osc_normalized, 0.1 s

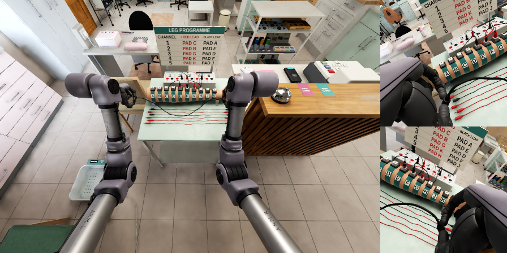R 620 -163 1117, -6 19 -98, 100 -4 -6, 0, tips 15 35 108, 22 56 110, 5 45 64, -12 42 57, -28 40 52. L 621 267 1115, -4 -20 -98, -100 -5 5, 1, tips 16 -35 108, 22 -56 109, 5 -45 64, -12 -42 57, -28 -40 52. Base. Head 0 60. Camera 227 0 1579, 50 0 -87, 0 -100 0

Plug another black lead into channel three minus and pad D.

[0.000, 0.000, 0.000, 0.000, 0.000, 0.000, 0.99, 0.000, 0.000, 0.000, 0.000, 0.000, 0.000, 0.000, 0.000, 0.000, 0.000, 0.000, 0.000, 0.000, 0.000, 0.000, 0.000, 0.000, 0.000, 0.000, 0.000, 0.000, 0.99, 0.000, 0.000, 0.000, 0.000, 0.000, 0.000, 0.000, 0.000, 0.000, 0.000, 0.000, 0.000, 0.000, 0.000, 0.000, 0.025, -0.005, 0.000, 0.000, 0.000]
